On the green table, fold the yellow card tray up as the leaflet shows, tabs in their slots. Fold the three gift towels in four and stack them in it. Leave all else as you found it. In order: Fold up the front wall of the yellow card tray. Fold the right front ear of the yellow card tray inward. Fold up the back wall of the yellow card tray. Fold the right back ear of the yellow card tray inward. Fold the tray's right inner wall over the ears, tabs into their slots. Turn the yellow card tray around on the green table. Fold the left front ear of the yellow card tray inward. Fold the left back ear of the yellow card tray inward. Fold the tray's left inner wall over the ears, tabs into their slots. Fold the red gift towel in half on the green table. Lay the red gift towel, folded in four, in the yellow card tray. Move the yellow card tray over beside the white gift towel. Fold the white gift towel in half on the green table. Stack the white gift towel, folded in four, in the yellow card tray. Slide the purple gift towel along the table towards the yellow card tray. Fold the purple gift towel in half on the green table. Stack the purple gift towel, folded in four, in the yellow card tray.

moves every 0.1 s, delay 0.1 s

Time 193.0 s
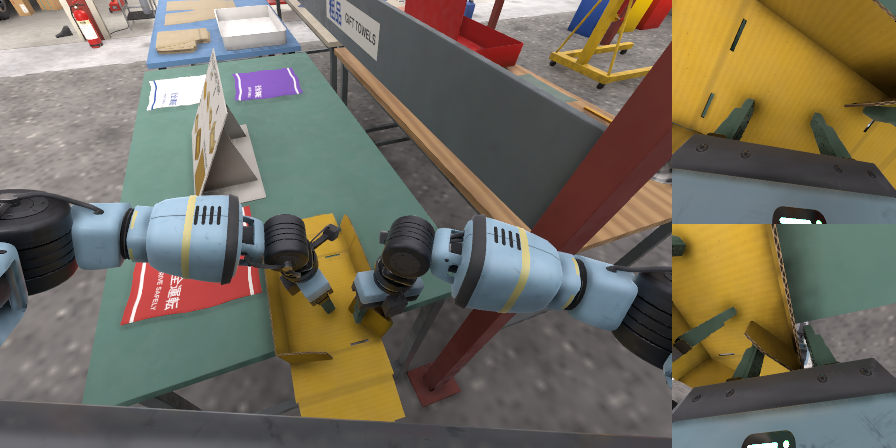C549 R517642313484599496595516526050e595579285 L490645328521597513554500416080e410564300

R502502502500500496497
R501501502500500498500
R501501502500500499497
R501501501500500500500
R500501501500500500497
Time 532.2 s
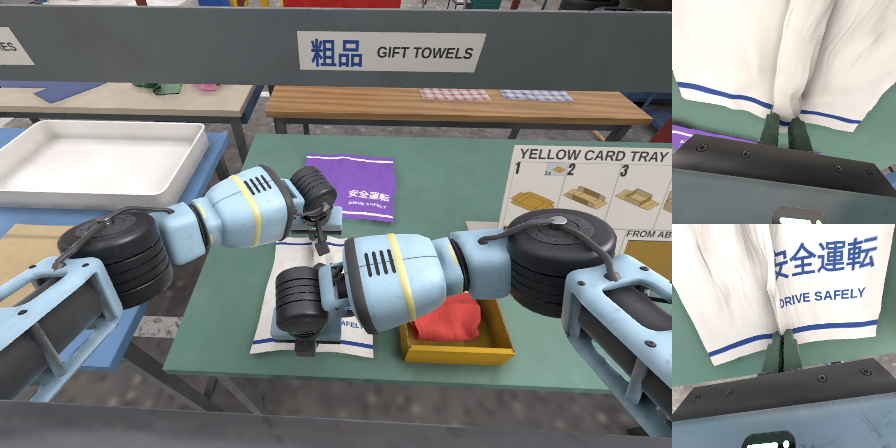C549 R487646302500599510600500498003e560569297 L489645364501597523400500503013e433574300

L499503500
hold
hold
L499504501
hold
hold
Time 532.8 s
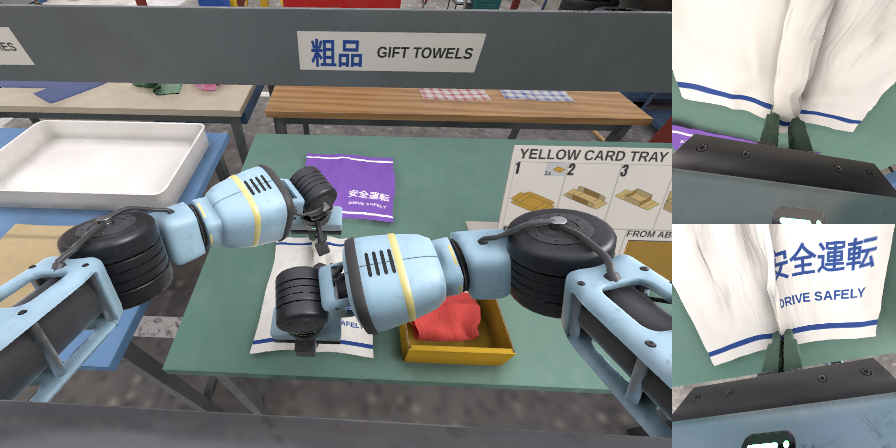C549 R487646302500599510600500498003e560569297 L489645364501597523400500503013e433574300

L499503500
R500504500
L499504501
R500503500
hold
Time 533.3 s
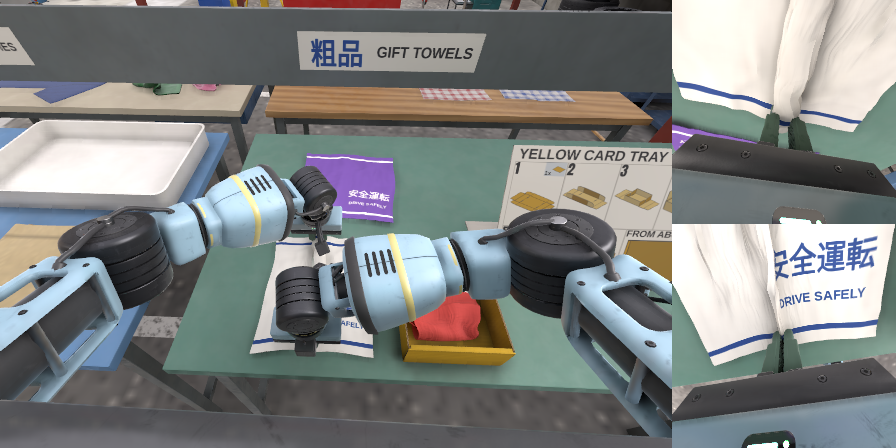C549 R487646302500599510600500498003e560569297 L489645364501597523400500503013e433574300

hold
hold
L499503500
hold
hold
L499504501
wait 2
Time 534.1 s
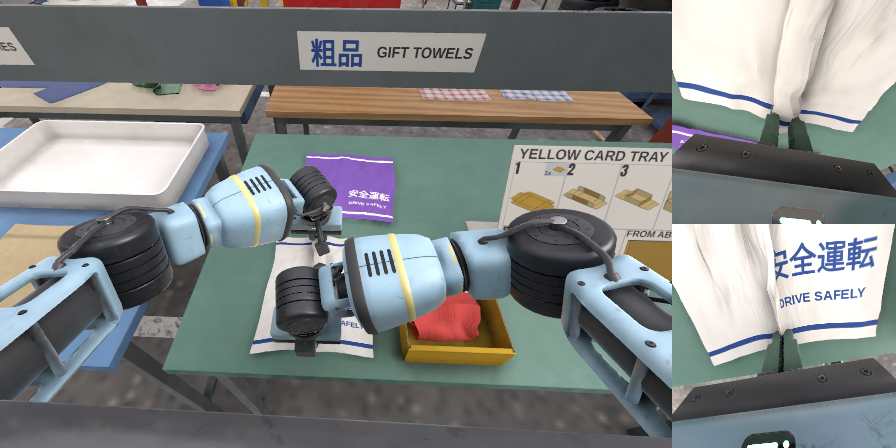C549 R487646302500599510600500498003e560569297 L489645364501597523400500503013e433574300

hold
hold
L499503500
hold
L499504501
hold
hold
R500504500
hold
R500503500
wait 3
L499503500
hold
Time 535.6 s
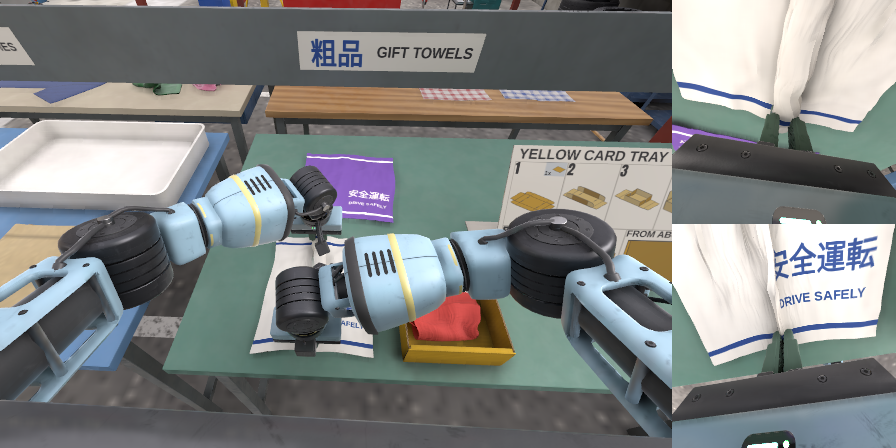C549 R487646302500599510600500498003e560569297 L489645364501597522400500503013e433574300

L499504501
hold
hold
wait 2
R500495500 L499494500500499501500
R499486501 L499484499
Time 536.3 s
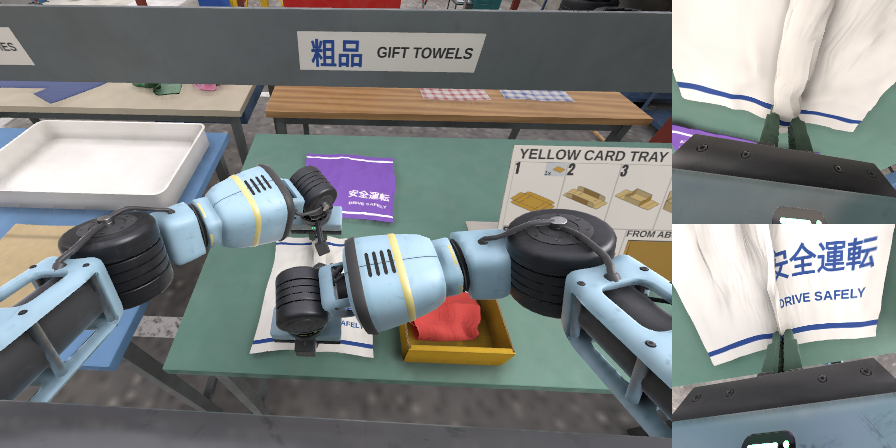C549 R487646302500599510600500498003e560569297 L489645364501597522400500503013e433574300

R498480501 L499478500501500500500
R498480499 L497480499501500500500
R497480499 L497481499
R497481499 L497481499
R496481499 L496481499
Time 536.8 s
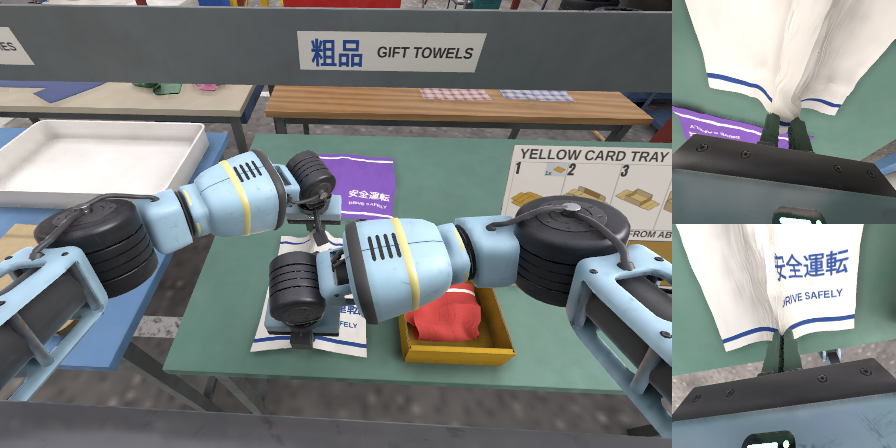C549 R486637302500599510600500498003e561564298 L488635363500597524400499502013e428569302

R495481499e495487503 L496481499500500500500
R494481499 L495482499501500500500
R494482499 L494482499
R494483499 L494482499
R493482499 L493483498
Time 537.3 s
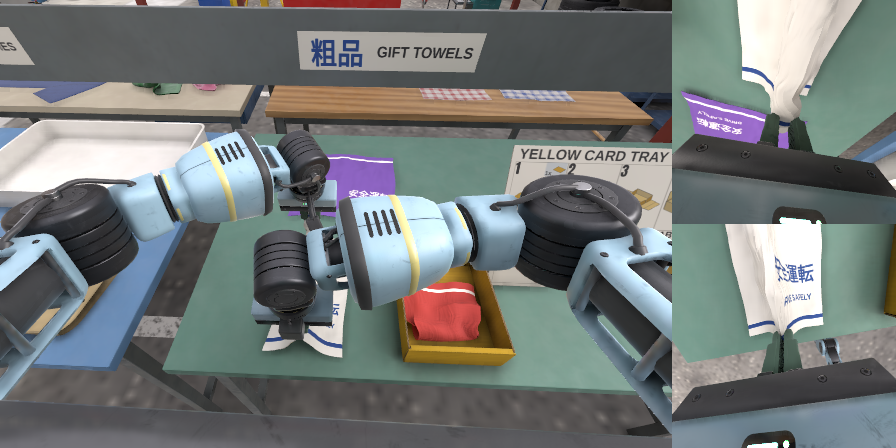C549 R483626301500599510600500498003e559558299 L485624363500597525400499502013e423564302

R491483498 L491483498
R489484498 L489483499
R487485498 L488485498501500500500
R486487499 L486488498
R484490498 L484490499
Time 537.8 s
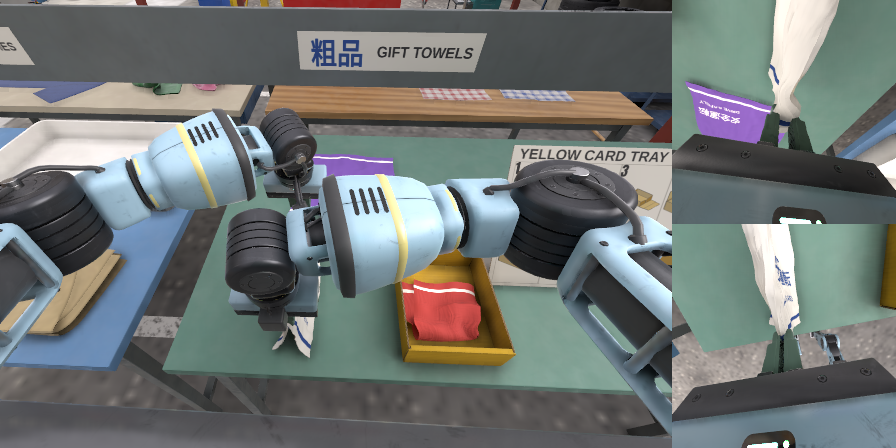C549 R478617301500599510600500497003e554554300 L480615362500597526400499502013e417560302

R482493498 L482492499501500500500
R481495499 L481495498
R482496499 L482497498
R489498499e488495498 L489499499
Re495496499
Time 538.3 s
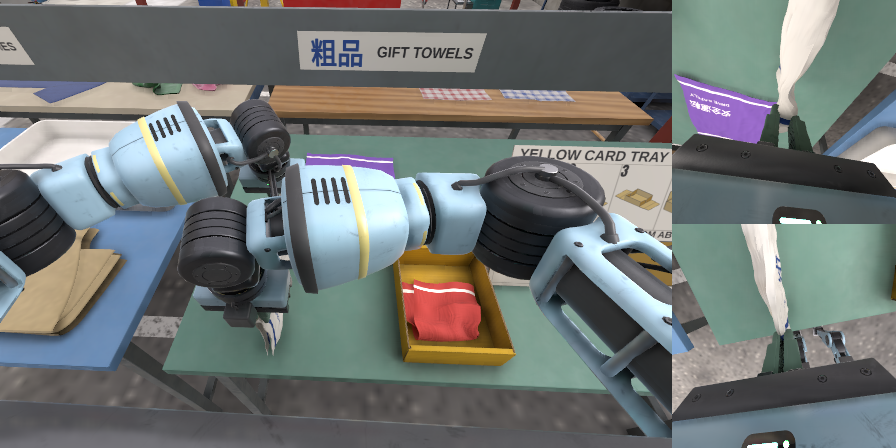C549 R469613300500599510600500497003e545553299 L470611361500596527400499502013e408558300

hold
hold
L500500500
hold
L500500500501500500500
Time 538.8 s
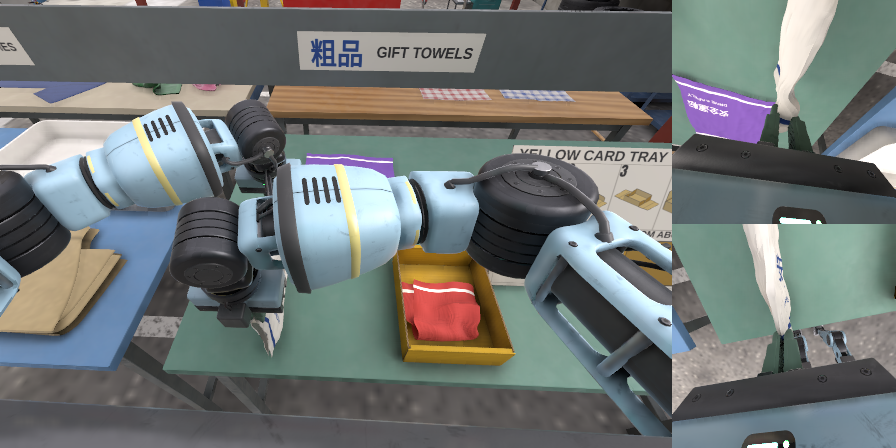C549 R468613300500599510600500497003e544552299 L469611361500596527400499502013e407558300

L500500500
hold
hold
hold
hold
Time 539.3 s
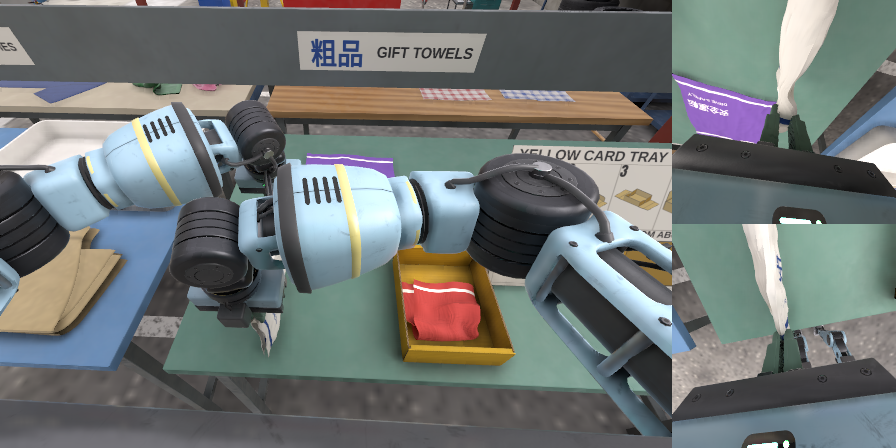C549 R468613300500599510600500497003e544552299 L469611361500596528400499502013e407558299

R506503499 L506503500
R511506499501500501500 L512507500
R514509499 L515509499500500501500
R515510499500500502500 L515509499501500502500
R515510499500500502500 L515510499501500502500
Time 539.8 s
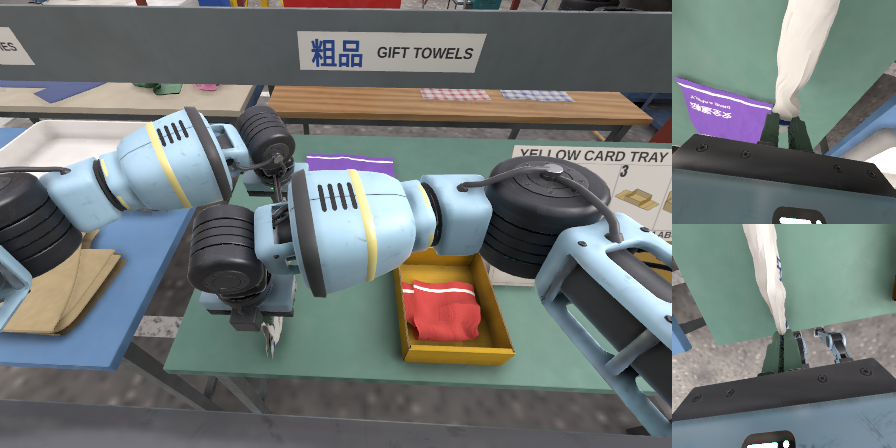C549 R471615299499599511600501497003e548553299 L473613361499596528400499502013e410560300

R515510499500500502500 L514510499501500502500
R515509499500500503500 L515509499501500503500
R515509499500500503500 L515509499501500503500
R515510499500500503500 L514510499501500503500
R514511499500500503500 L514511499501500503500
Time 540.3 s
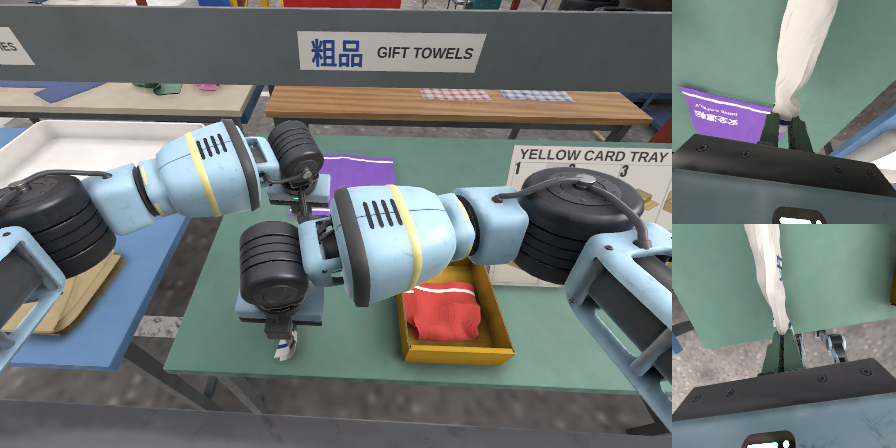C549 R480620299494599511600506498003e559557300 L482619360495595530400494502013e419562302

R513511499500500503500 L513512500500500503500
R513512499500500503500e517504499 L513512500500500503500
R513513499500500502500 L513512499500500503500
R513512500500500502500 L513512499
R512511500500500503500 L513511500501500502500
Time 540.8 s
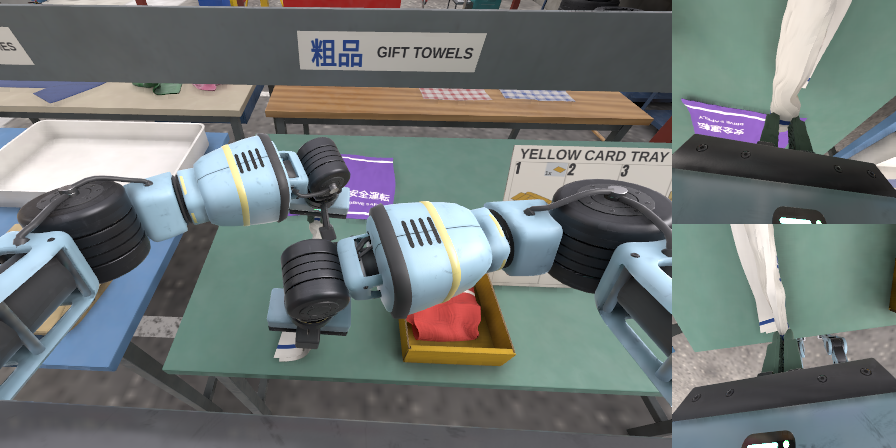C549 R487627298489599511599511498003e569560299 L489625360489595530401488502013e429564303

R512512499500500503500 L512512499500500503500
R513513499500500502500 L512513499500500503500
R513513499500500502500 L513513500
R512512500500500503500 L513512500501500502500
R512513500 L513512500500500503500
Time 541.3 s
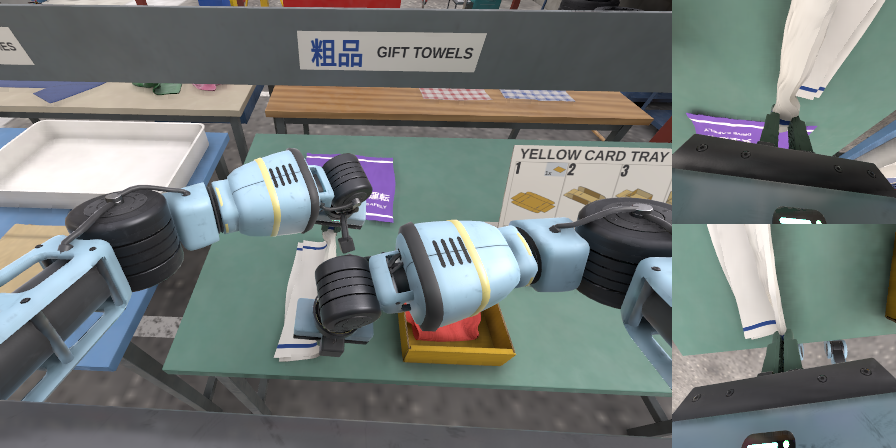C549 R494633298484598511599516498003e578564296 L496632359485594530401484502013e439567302

R513513499500500503500 L513513500500500503500
R513512500500500504500 L512513500500500503500
R512512500500500504500 L512512499501500503500
R511511500500500504500 L511510500501500504500
R507507499e510501496 L507506500
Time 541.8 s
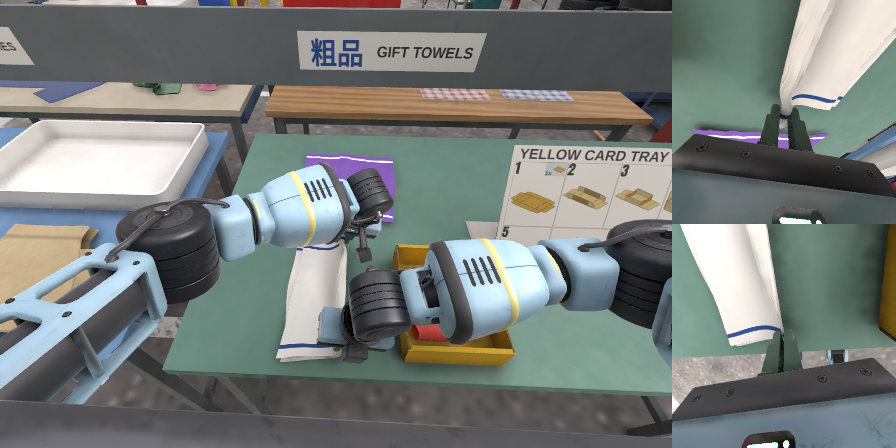C549 R501640298478597511598522498003e588568292 L503639359480593530402478502013e451570300

hold
R499500500
hold
hold
R501500500500500500537 L500502499499500500527
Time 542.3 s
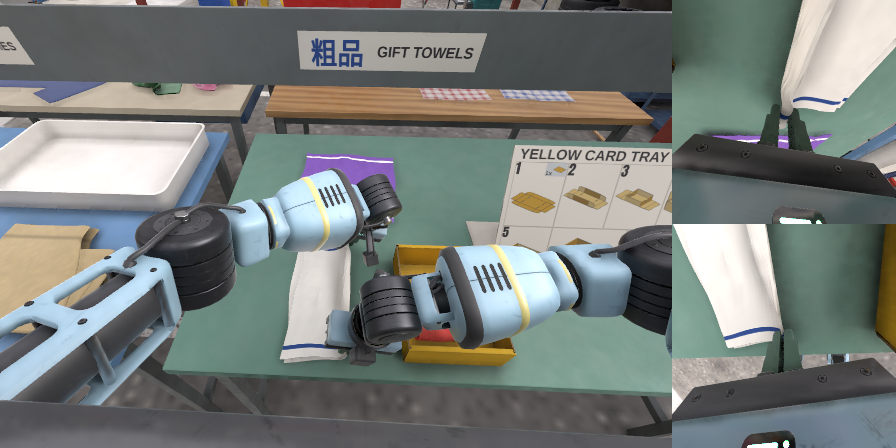C549 R503642297476597511597524498003e590569291 L505640359478593531403476502013e456570299

R501497500 L500500498
R505482498 L504483493499500500500
R509466496500500500521 L508467489499500500510
R509468497501497499500 L506470490499496498500
R506478498501493498503 L502482492497491495500
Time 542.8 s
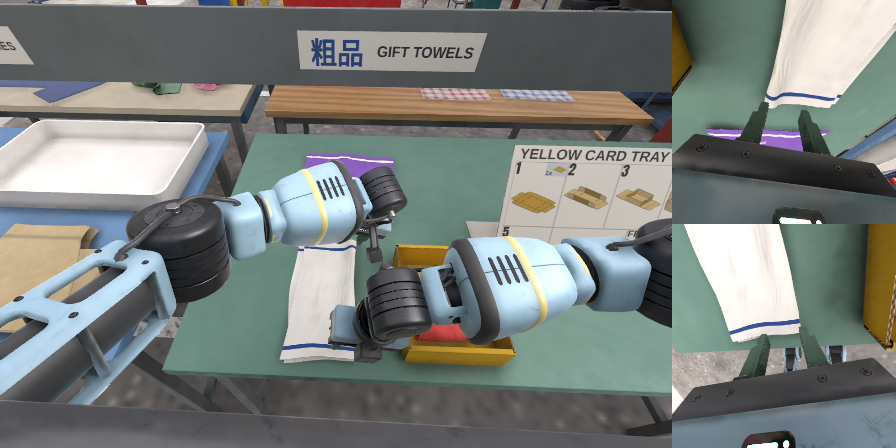C549 R505634297476596511597524498042e593565291 L506633357478593529403476502043e454567300

R504484500500490497500e501482504 L497488495496489494500
R503486502501489497503 L495490496496488493505
R503488501501489497500 L493491494496488493500
R503489500501490497500 L490492494496487493503
R502488502501490497500 L488492495496487493500
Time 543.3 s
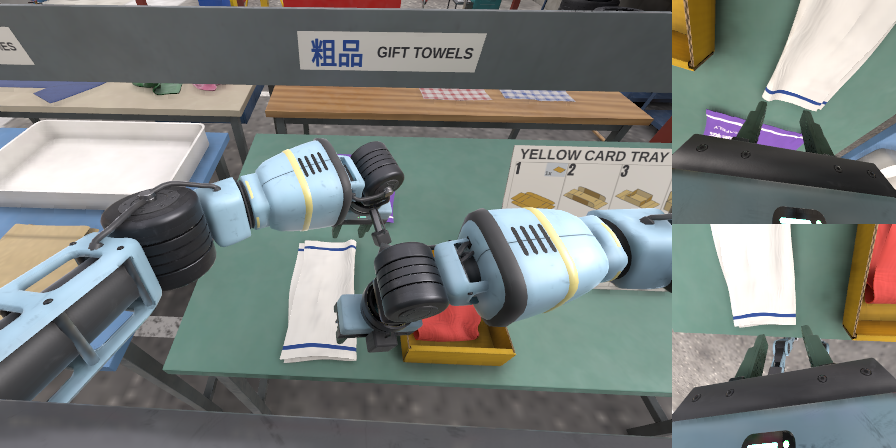C549 R508625297479597509597520515048e595556293 L505626353484597520402487484048e448565302

R502490502501489497505 L485494495496488493503
R502491503501489497500 L482495495496488493500
R502492503501490497503 L479495494496488493503
R501492504501490497500 L476495494496488494500
R501493505501489496503 L473496494496487494503
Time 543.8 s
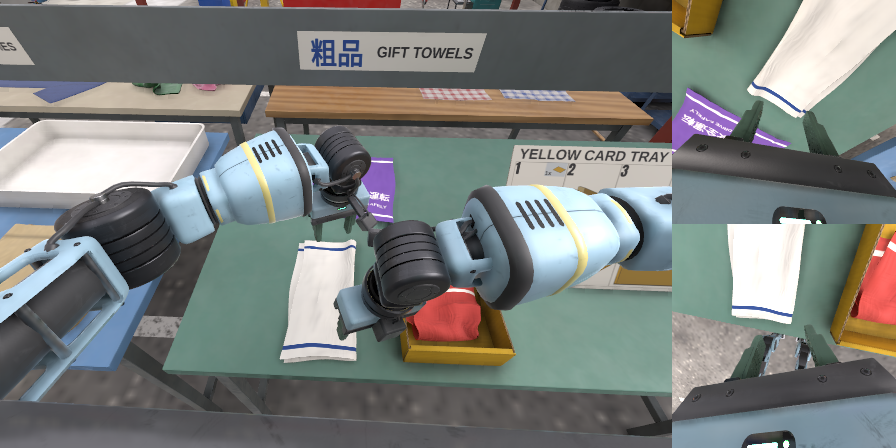C549 R509619298483598507593514535056e594551294 L496622350494599510408498461057e434567303

R501495507501489496500 L470497495496487493500
R500496507501490497503 L467498494496488493500
R500496507501490497500e495491502 L464498494496488493500
R500497509501489497503e494491503 L461498494496488493505
R499498511501489497500 L457499494496487493500
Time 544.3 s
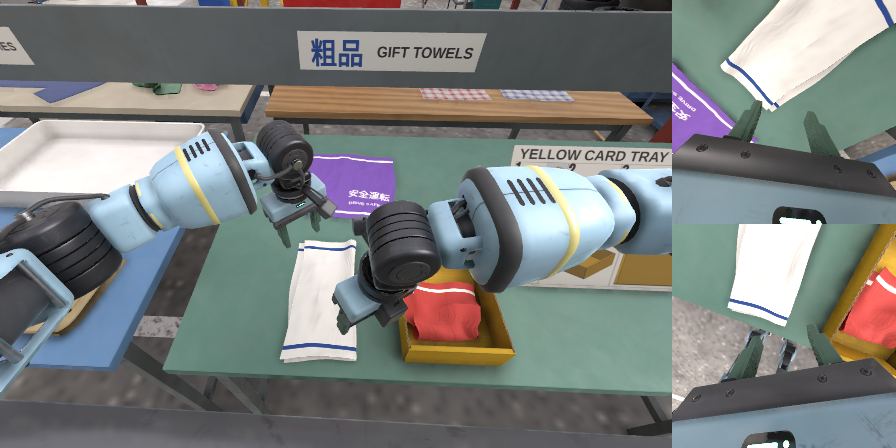C549 R509617302487599506585507553062e591547295 L479620347505600503420506440060e414570299

R499500511501491497500 L457501494496488493500
R499498507501494498500 L473498497498493496500
hold
hold
hold
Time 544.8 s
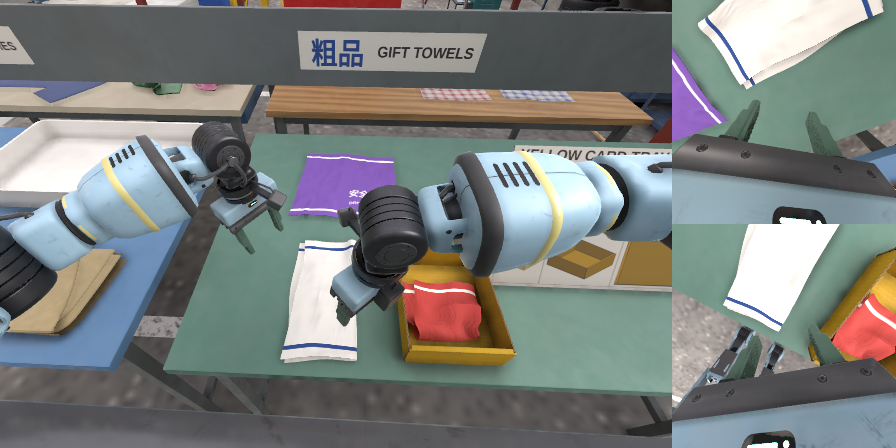C549 R509616305491599506577503564065e589544297 L463620345514599499431509428065e399571292

hold
L499501500
L499501500
L499501500
hold
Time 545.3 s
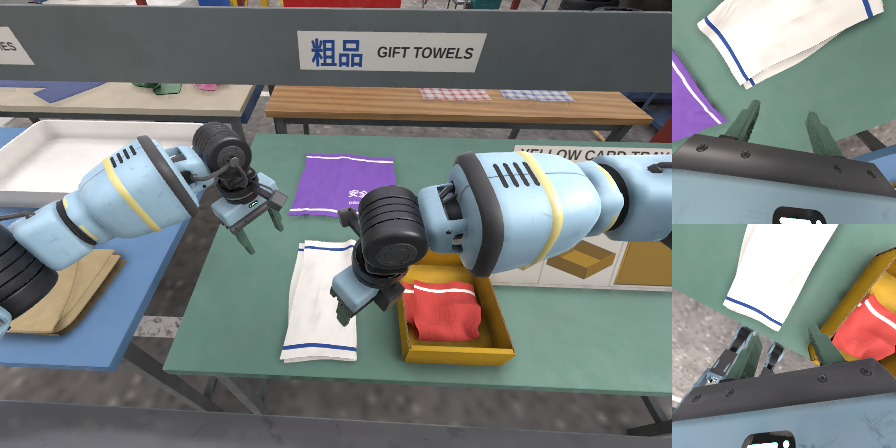C549 R509616305491599506577503564065e589544296 L462620345514599499431509428065e399571292

hold
R500502503500496501500 L501501497499496500500
R500504506501492501500 L503501495498493499500
R500505507501491500500 L504501494498492499500
R499505507501491500500 L504501494498492500503
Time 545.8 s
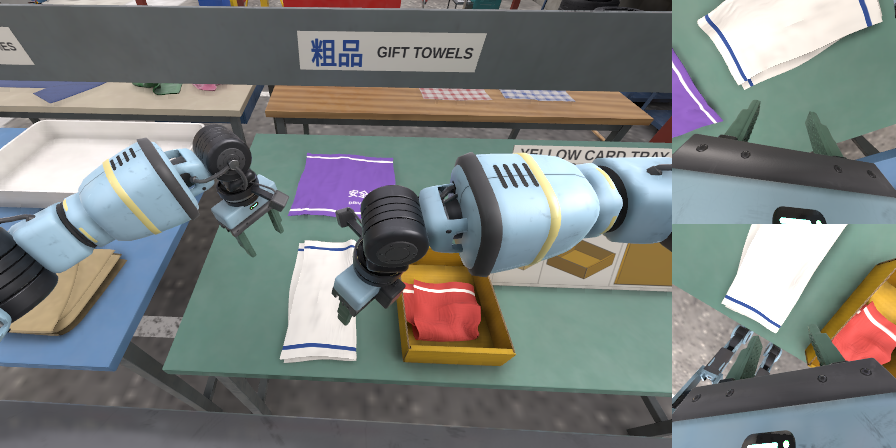C549 R509617307489599506571503570065e589545296 L463620343515599498436508423065e399572291

R499505507501491500500 L504502493498492500500
R500506508501491500503 L505503493498492500500
R499506508501491501500 L505504494498492500500
R499506507501490501500 L506504494498492500500
R499507508501491500500 L506503494498492499500
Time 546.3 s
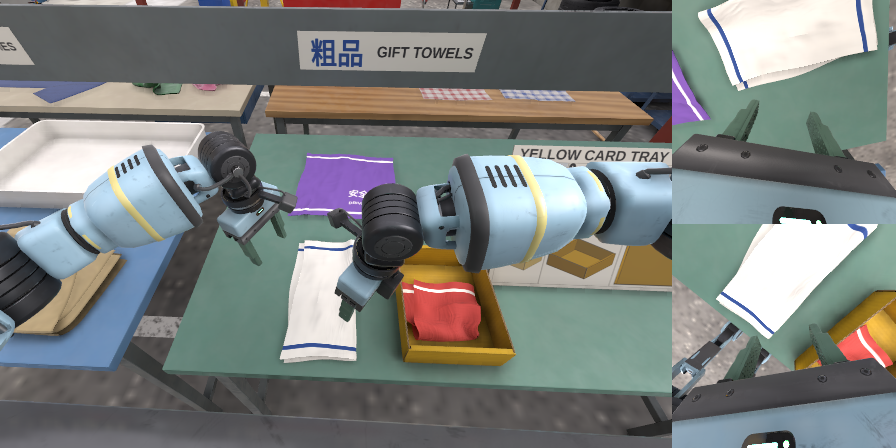C549 R508620311488599506558503581068e589547296 L465622340515599497449505414068e399574291

R499507508501491500500 L506503494498492499500
R499507508501491501500 L506504494498492500500
R499507509501491501500 L507505493498492500500
R499508509501491500500e497501501 L507505493498493500500
R498508508501490500503e496501501 L507505494498493500503
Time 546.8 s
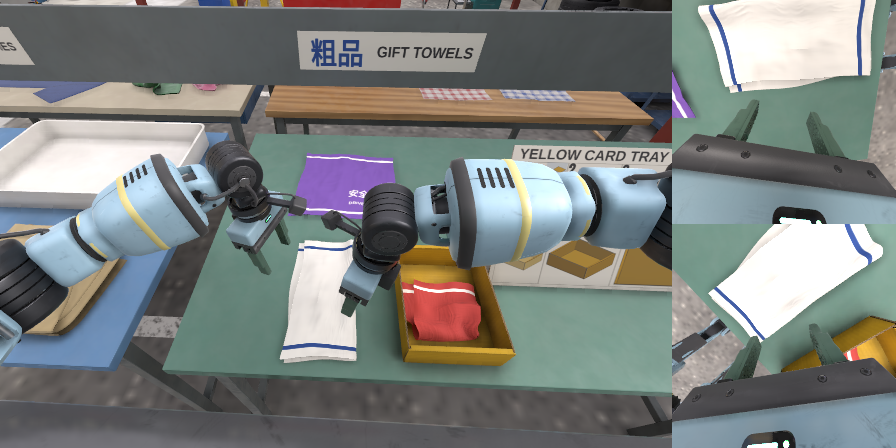C549 R508624316486599505543502590068e588549296 L469624336516599496463502407068e400576290

R499508509502490501500e497503500 L507505494498492499500
R499508509501491501500 L507506494499492499500
R499508510501491501500 L508506493499492499500
R498508512501491501500 L509507492499492498503
R498508513500491501500 L510508492499492497500
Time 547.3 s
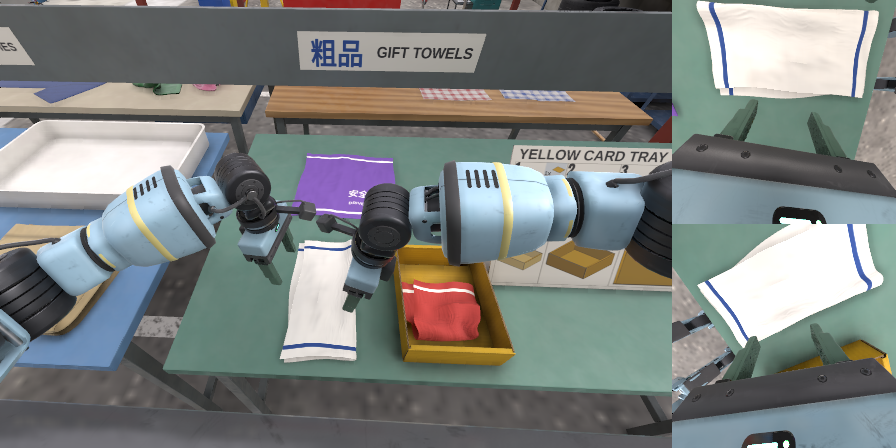C549 R507629321484599504525500597071e586551297 L473627333518598496477500403074e401579289

R497509512500491501504 L510509493500492498500
R497510511500491501500 L510511494500492498500
R498511510501491501500 L510512494500492498500
R498513508501492501500 L510513495500493498500
R497516505500494501500 L509516497499495498503
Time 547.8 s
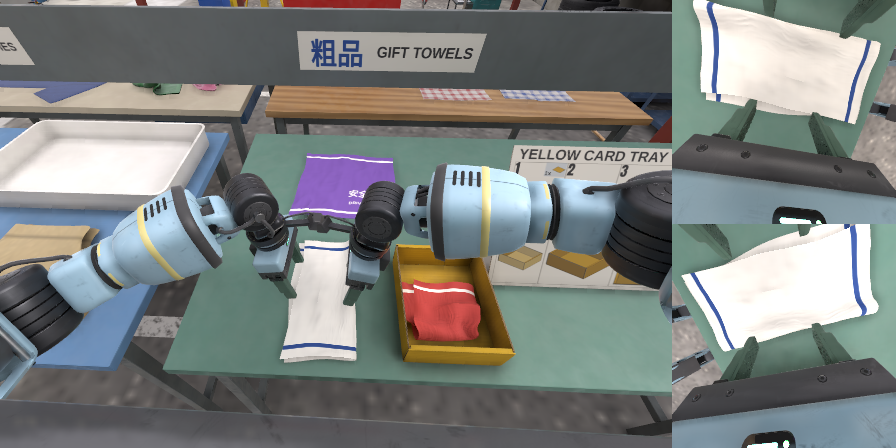C549 R506634327481598501508500600075e583555297 L479633329523597499492500400074e402584287

R495521502500497501500 L507522499500497499500
R494524500 L505525500
R496516500 L503516500
hold
R500500500
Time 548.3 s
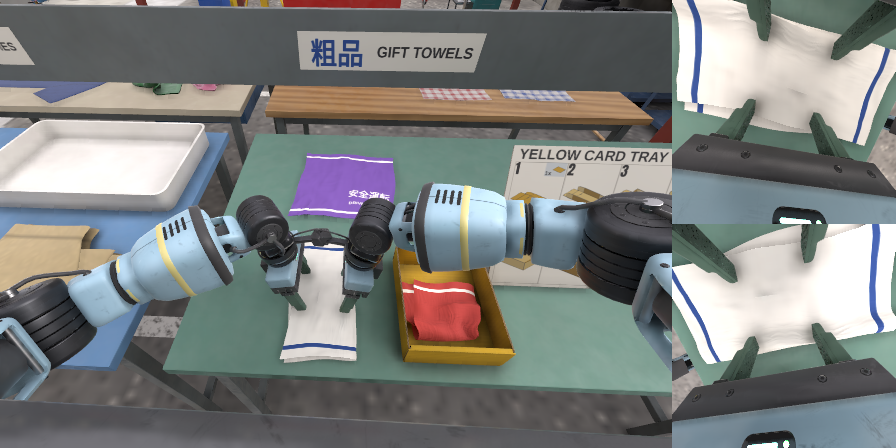C549 R504644328481598501504500600075e579562297 L482643329524597499496500400077e405589285

hold
hold
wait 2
L501499500
hold
hold
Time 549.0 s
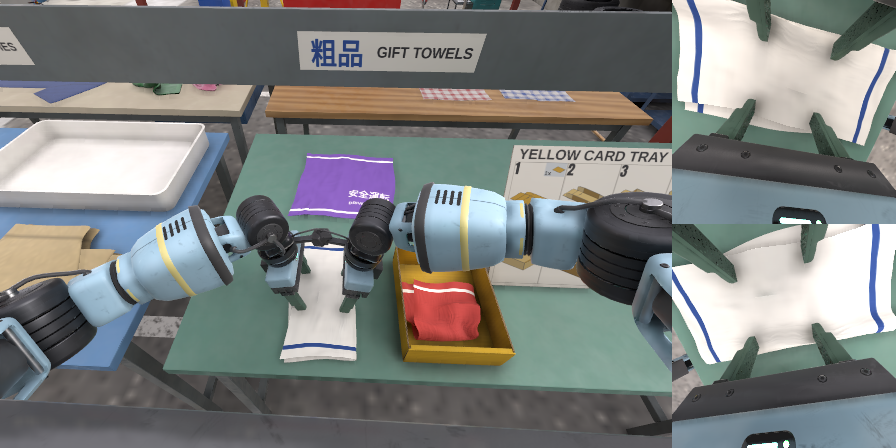C549 R504644328480598501504500600075e579562297 L482642329524597499496500400077e405589285

hold
L500501500
R500502500 L500502500
R499503500 L501503500
R499503500 L501503500
R499503500 L501503500
R499503500 L501503500
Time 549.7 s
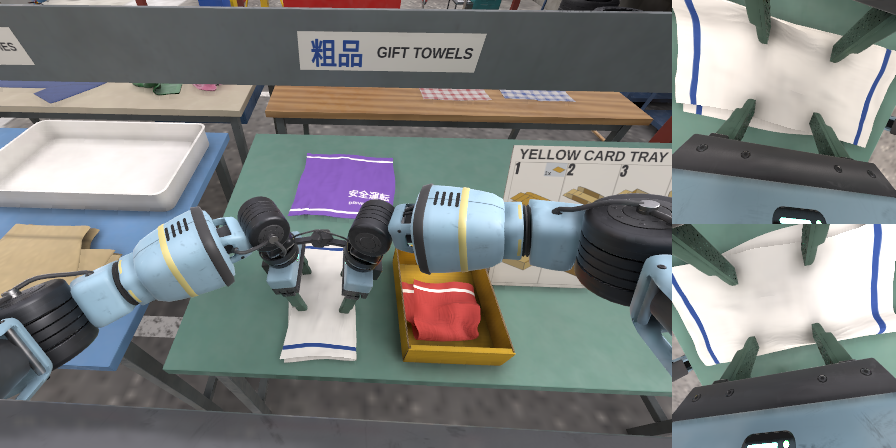C549 R503645328480598501504500600075e579563297 L482643329524597499496500400077e406589285

R500503500 L501503500
R500503500 L501503500
R500503500 L501503500
R499503500 L501503500
L501504500500500500497
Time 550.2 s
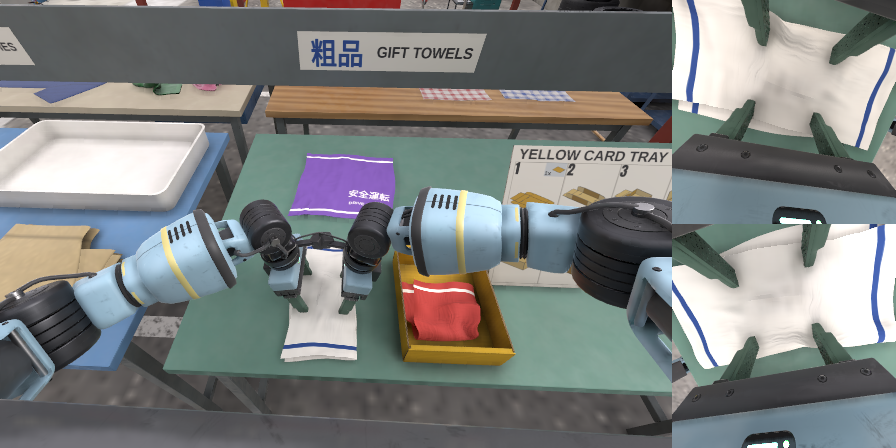C549 R503646328480598501504500600075e578564297 L483645329524597499496500400077e406590285

R500502500
R500503500500500500492 L500503500500500500490
hold
R500503500500500500490 L499503500500500500503
hold
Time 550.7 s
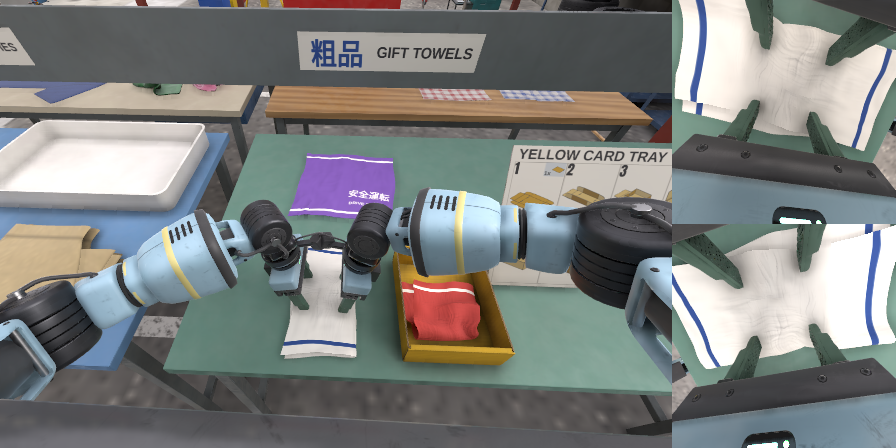C549 R503647328480598501504500600067e578564297 L483645329524597499496500400066e406590285

R501502500500500500503 L500504501500499500495
hold
R500503501 L499503500
hold
R500502500500500499490 L499503500500500500492
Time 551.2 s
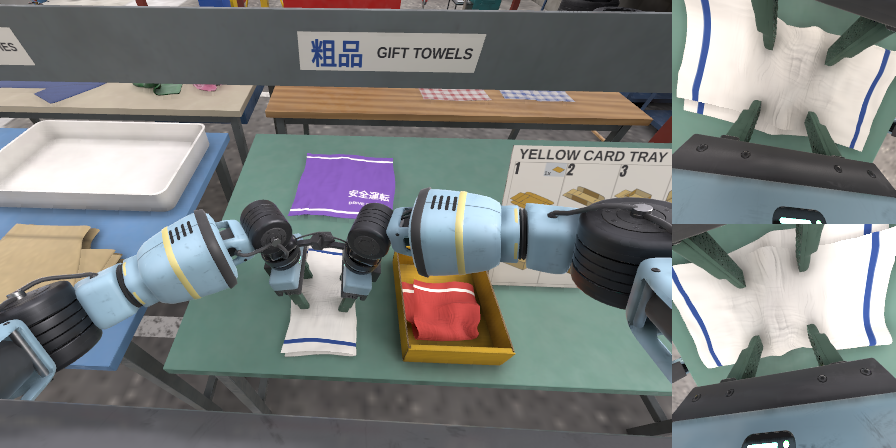C549 R503646328480598501504500600063e578564297 L483645329524597499497500400062e406590285

R500502500500500500490
R500503501500499500490
R501503501500500500503 L500504500
R501503500500500500496 L500504500500500500494
hold
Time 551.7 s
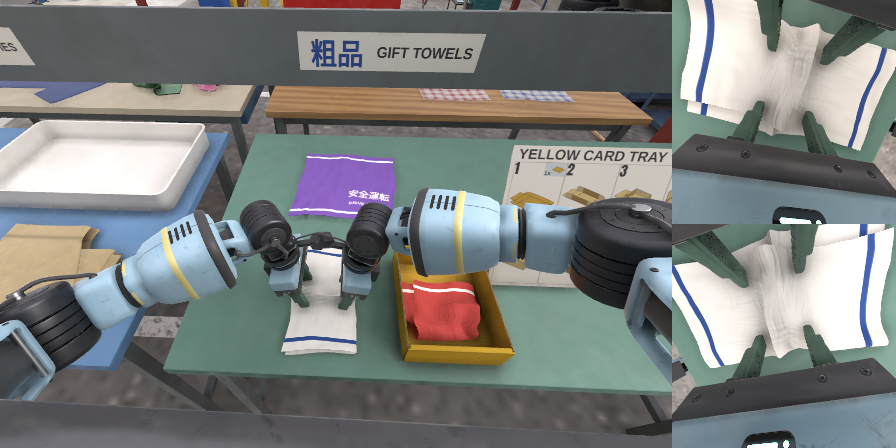C549 R503646328480598501504500600055e578564297 L483645329525597499497500400054e406590285

L499503500
hold
R500503500500500500490
L499504500
L499504500500500500503
R501503500499500499504
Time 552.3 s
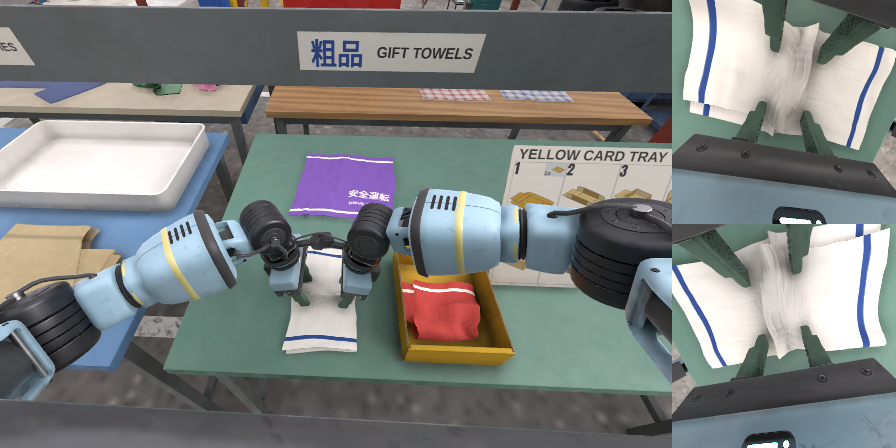C549 R503646328480598501504500600046e578564297 L483645329525597499496500400049e406590285

R501503500499500499497 L499504500499500501490
R500503500500500500500 L499504500499500501490
hold
L500504500500500500503
R500503500500500500490 L500503500500500500494
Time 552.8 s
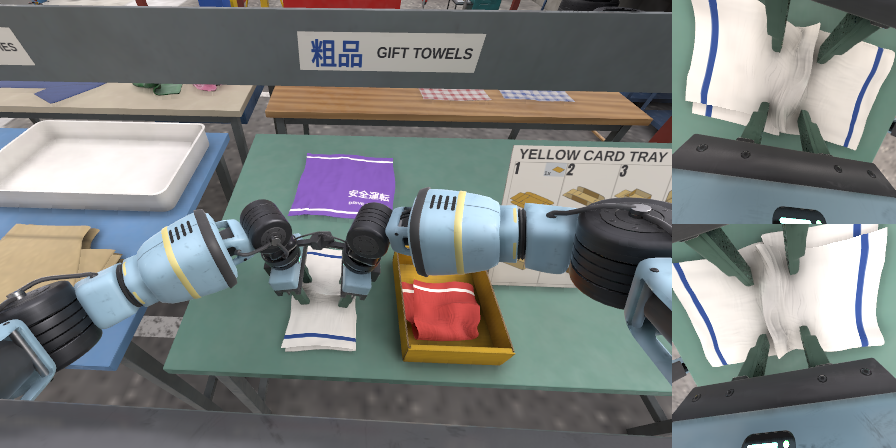C549 R503646328480598501504500600043e578564297 L483645329524597499496500400042e406590285

R500503500500500500490 L499503500500500500490
R501503500500500500504 L499504500
L500504500500500500503
R501504500499500500492 L499504500500500500495
R501504500499500500490
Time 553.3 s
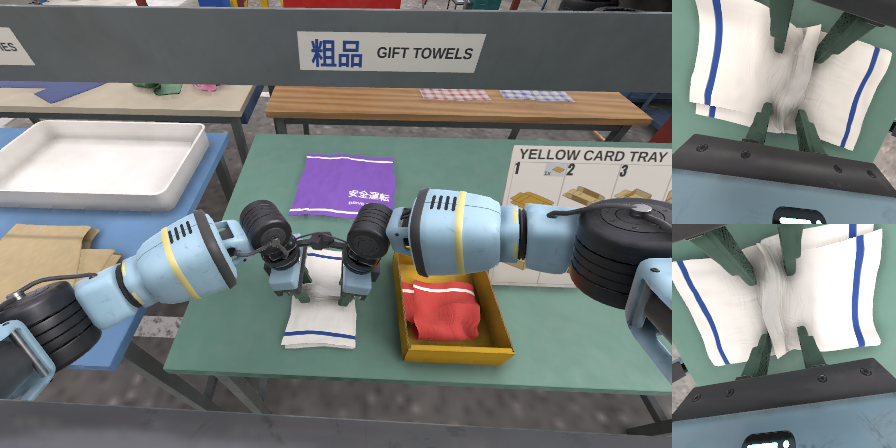C549 R503646328480598501504500600038e578564297 L483645329525597499496500400036e406590285

R501503500500500499490
R501503500500500499503
R500504500500500500495 L499504500499500501492
R500504500500500500490
R501503500
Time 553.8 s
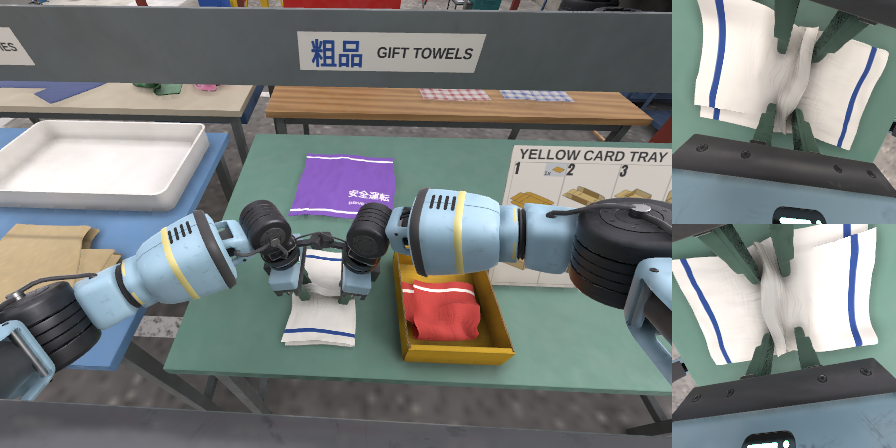C549 R503646328480598501504500600024e578564297 L483645329525597499496500400022e406590285

R502503500499500500503
R501504500499500500495 L500504500500500500494
hold
L499503500
hold
